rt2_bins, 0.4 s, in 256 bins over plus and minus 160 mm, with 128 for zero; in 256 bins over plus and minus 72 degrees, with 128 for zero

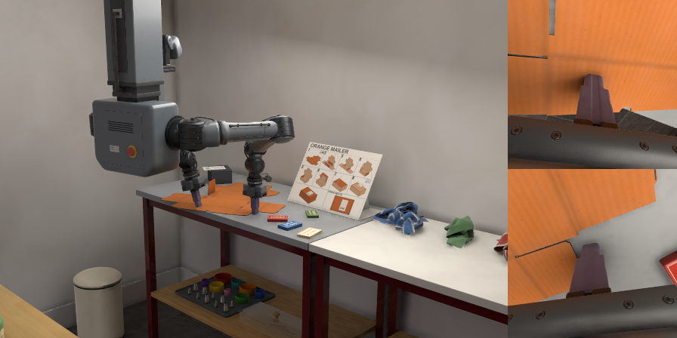R 451 -232 12, 1 0 -100, 6 -100 0, 0. L 391 39 15, 6 -25 -97, 21 -94 26, 0. Base. Camera -1683 -1735 790, 80 56 -22, 58 -82 0

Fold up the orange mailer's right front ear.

0 125 136 129 128 140 128 254 128 128 128 128 128 128 255 128 128 128
